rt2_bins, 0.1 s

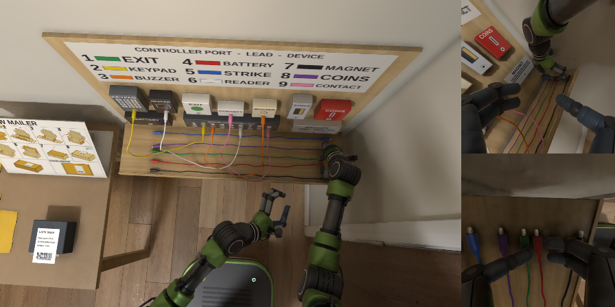R 654 -349 5, 1 -1 -100, -99 -12 -1, 17, tips 0 -15 125, 12 19 131, -12 19 130. L 498 -185 173, 75 -63 -20, -56 -44 -70, 48, tips 0 33 129, 12 -32 131, -12 -32 131. Base. Camera 394 -37 1268, 22 3 -98, 5 -100 -2

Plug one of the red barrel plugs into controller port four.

0 128 128 128 128 128 128 229 128 128 128 128 128 128 128 128 128 128 128 128 128 128 128 158 128 128 128 128 128 128 128 128 128 128 128 128
